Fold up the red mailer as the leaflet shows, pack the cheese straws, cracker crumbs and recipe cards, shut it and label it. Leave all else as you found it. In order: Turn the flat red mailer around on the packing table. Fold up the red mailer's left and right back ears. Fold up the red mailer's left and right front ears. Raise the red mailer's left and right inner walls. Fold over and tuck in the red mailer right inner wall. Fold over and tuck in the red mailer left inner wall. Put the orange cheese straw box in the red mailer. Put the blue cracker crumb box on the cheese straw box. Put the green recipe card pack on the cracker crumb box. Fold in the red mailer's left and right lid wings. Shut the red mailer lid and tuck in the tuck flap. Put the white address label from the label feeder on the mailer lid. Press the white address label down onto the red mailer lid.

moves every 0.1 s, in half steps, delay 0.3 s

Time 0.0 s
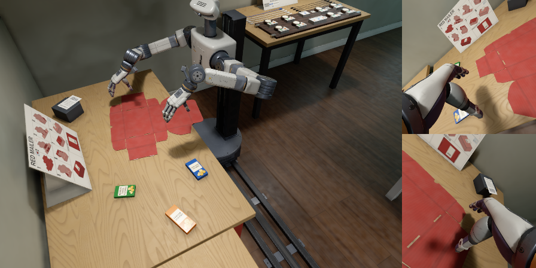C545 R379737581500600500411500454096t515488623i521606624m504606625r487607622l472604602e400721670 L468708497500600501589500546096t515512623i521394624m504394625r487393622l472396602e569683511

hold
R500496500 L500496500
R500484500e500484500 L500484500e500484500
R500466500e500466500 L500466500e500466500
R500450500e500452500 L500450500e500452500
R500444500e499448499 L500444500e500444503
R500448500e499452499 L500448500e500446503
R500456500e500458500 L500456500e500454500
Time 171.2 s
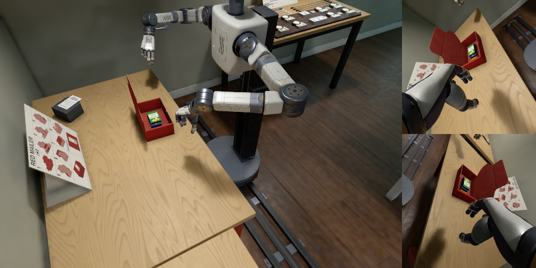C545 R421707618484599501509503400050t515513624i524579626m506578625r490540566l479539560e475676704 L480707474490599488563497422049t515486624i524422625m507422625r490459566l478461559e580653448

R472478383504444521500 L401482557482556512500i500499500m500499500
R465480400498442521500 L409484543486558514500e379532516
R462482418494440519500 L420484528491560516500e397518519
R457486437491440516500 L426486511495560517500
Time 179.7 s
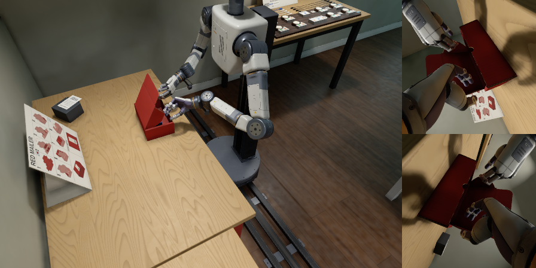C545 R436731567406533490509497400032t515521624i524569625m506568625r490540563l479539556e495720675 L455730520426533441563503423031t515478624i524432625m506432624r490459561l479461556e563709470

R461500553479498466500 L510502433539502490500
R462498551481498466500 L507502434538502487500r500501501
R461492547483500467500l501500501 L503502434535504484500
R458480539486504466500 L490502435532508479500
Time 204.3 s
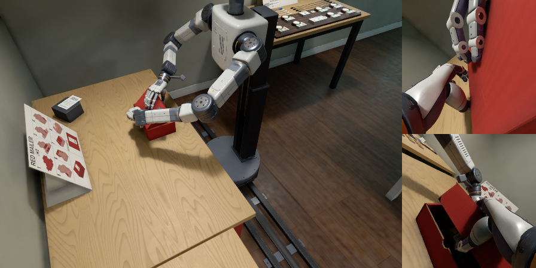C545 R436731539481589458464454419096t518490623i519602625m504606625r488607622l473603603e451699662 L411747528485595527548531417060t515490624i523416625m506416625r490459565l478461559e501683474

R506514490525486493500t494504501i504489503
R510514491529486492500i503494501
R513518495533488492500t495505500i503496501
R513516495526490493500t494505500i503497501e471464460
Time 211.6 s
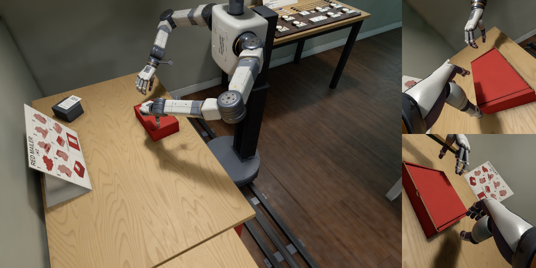C545 R417728573479596480459473413041t515518625i521574626m504575625r487576622l473577610e449672684 L437724508487597518562523425096t515512623i523398626m506394626r490459566l479461559e528661449

R436500582479518513500i500502500 L578486441494486493500
R440502577481516514500 L575486444494488493500
R441502575481516514500 L571486447496488494500
R443502576481516514500 L571486447496488494500
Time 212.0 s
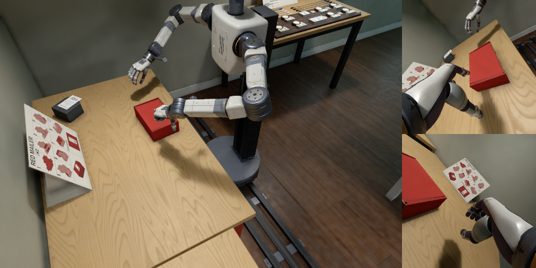C545 R401727593465588468452454425037t515521624i521573625m504573625r487574622l473577610e463671698 L456721494490599513571516432096t515512623i523398626m506394626r490459566l479461559e550654444

R438500583481518514500 L577486443494486493500
R429500594478520517500 L587482434494484493500
R421500604475522518500 L596482429492484493500
R419502608475522518500e544596451 L599482428493484491500
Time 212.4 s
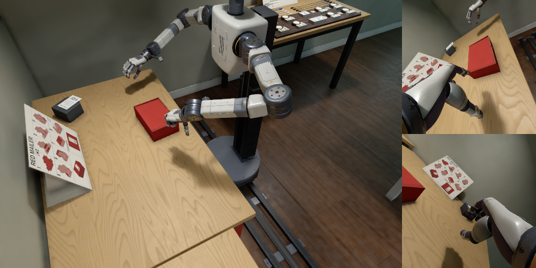C545 R389727608454580461449441438038t515520625i521574625m504573625r487574622l473577610e474680702 L471718483493599509578511438096t515512623i523398626m506394626r490459566l479461559e568651445

R428500596478520517500 L587484434495484491500
R444502574482516512500 L569486448496488494500
R457500552487512510500e500526474 L550490462495492496500e548504526
R469498535491510507500e494524472 L535494473497494497500
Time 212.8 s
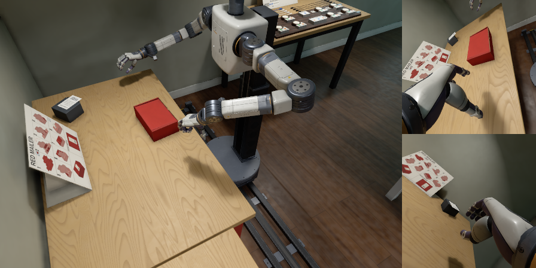C545 R374727628440567457449426455038t515520625i521574625m504573625r487574622l473577610e485698697 L490714469496600503585505447096t515512623i523398626m506394626r490459566l479461559e590649451

R481500520494506504500 L519496484499496497500
hold
R497498501
hold
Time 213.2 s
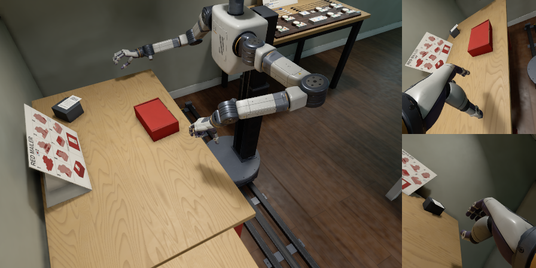C545 R365727640432558456451419468038t515520625i521574625m504573625r487574622l473577610e486706690 L501712461499600500588501453096t515512623i523398626m506394626r490459566l479461559e601649457

R500500500
hold
hold
hold
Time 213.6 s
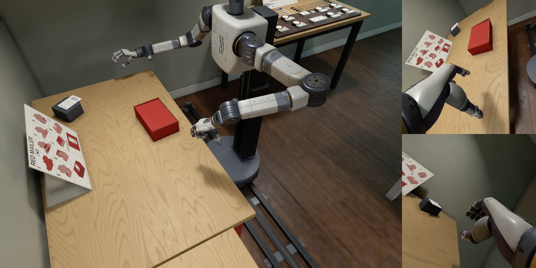C545 R363727641431557456452418469038t515520625i521574625m504573625r487574622l473577610e486707688 L502712460500600500588500453096t515512623i523398626m506394626r490459566l479461559e601649457

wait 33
B501495505
B501487514
B502477525
B503467535
B502458544
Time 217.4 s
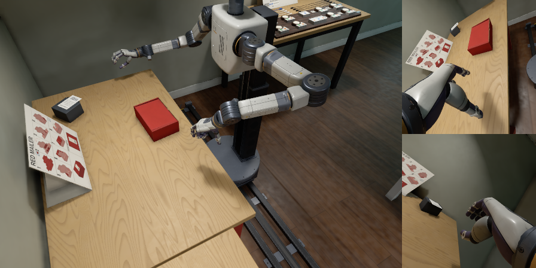C545 R362726640431557456452418469038t515520625i521574625m504573625r487574622l473577610e485707688 L503712460500600500589500454096t515512623i523398626m506394626r490459566l479461559e601649458

B500451551
B499444557
B497439562
B493436566
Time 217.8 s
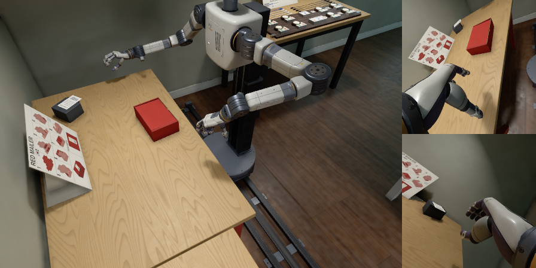C545 R350727632437557448456418463038t515520625i521574625m504573625r487574622l473577610e469707693 L510712469500600500594500465096t515512623i523398626m506394626r490459566l479461559e608649476

B490435567
B487434568
B483436567
B481441564
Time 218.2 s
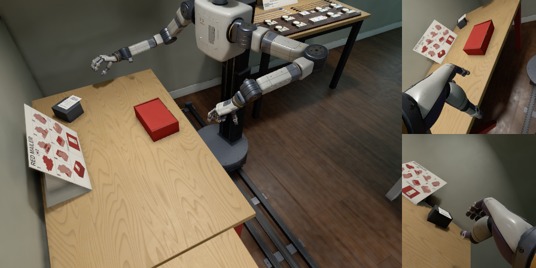C545 R336727619448557437464418456038t515520625i521574625m504573625r487574622l473577610e441707701 L524712490500600500599500483096t515512623i523398626m506394626r490459566l479461559e618649513

B480446560
B479453553
B480460546
B483468538
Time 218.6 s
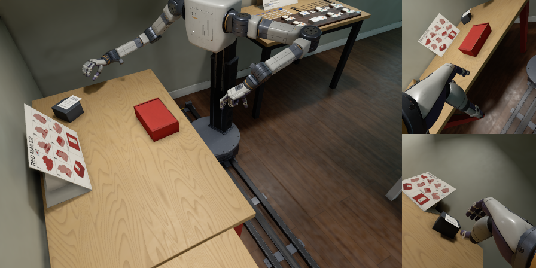C545 R328727606462557427473418449038t515520625i521574625m504573625r487574622l473577610e414707706 L539712517500600500600500504096t515512623i523398626m506394626r490459566l479461559e626649559

B487476530
B491485520
B495493509
hold
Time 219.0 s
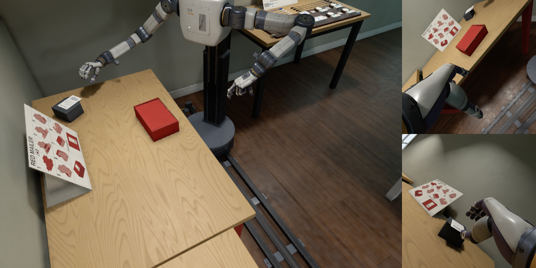C545 R328726597472557423480418446038t515520625i521574625m504573625r487574622l473577610e398707708 L548711538500600500599500517096t515512623i523398626m506394626r490459566l479461559e629649593

hold
hold
hold
hold
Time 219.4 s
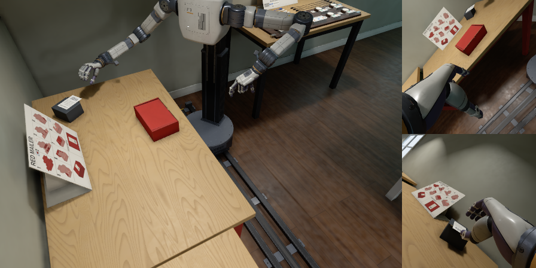C545 R328726595474557422482418446038t515520625i521574625m504573625r487574622l473577610e394707709 L550712541500600500598500519096t515512623i523398626m506394626r490459566l479461559e629649602

hold
hold
hold
hold
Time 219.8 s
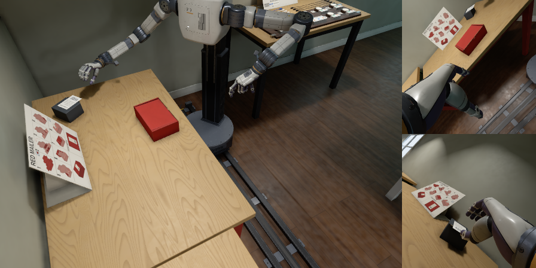C545 R328727595474557422482418446038t515520625i521574625m504573625r487574622l473577610e394707709 L550712541500600500598500519096t515512623i523398626m506394626r490459566l479461559e629649602

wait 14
R497502499500502500500
R490516494500508500500
R479532487500516500500
R466552475500524500500
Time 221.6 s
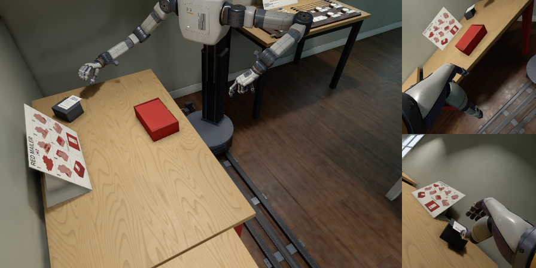C545 R328727595474557422482418446038t515520625i521574625m504573625r487574622l473577610e394707709 L550712541500600500598500519096t515512623i523398626m506394626r490459566l479461559e629649602

R456560465500526500500
R462554459500518500500
R471538459
R480522468500504500500
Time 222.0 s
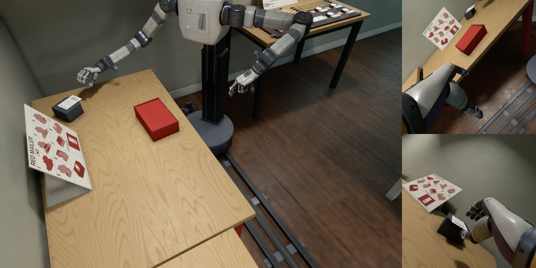C545 R323734592465557426475418448038t515520625i521574625m504573625r487574622l473577610e397712702 L550712541500600500598500519096t515512623i523398626m506394626r490459566l479461559e629649602

R487512477
R494506489
hold
hold
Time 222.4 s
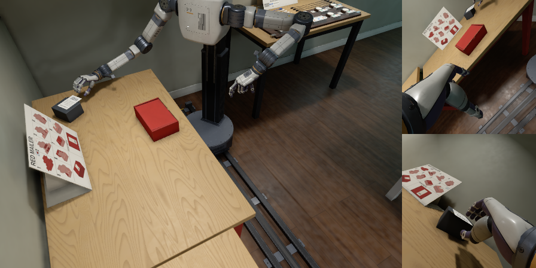C545 R317741585460557428472418450038t515520625i521574625m504573625r487574622l473577610e399716687 L550712541500600500598500519096t515512623i523398626m506394626r490459566l479461559e629649602

R500500500
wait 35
R489500481
R480500463
R475498454
R478500460
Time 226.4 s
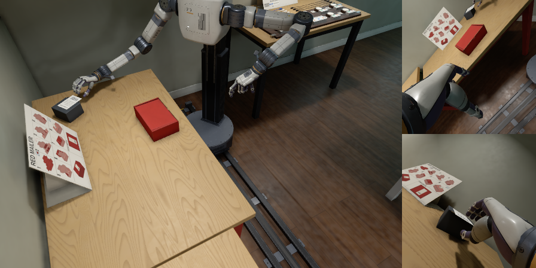C545 R316742584460557428472418450038t515520625i521574625m504573625r487574622l473577610e399716685 L550712541500600500598500519096t515512623i523398626m506394626r490459566l479461559e629649602

R484500470
R490500482
R495500491
hold
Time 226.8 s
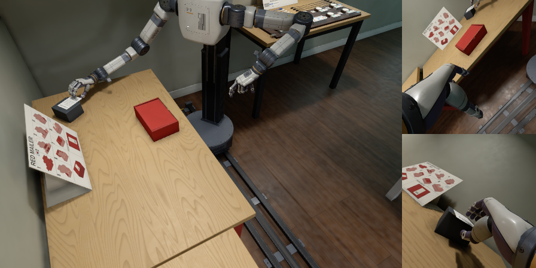C545 R312741576460557428472418450038t515520625i521574625m504573625r487574622l473577610e395713675 L550712541500600500598500519096t515512623i523398626m506394626r490459566l479461559e629649602

hold
hold
hold
hold
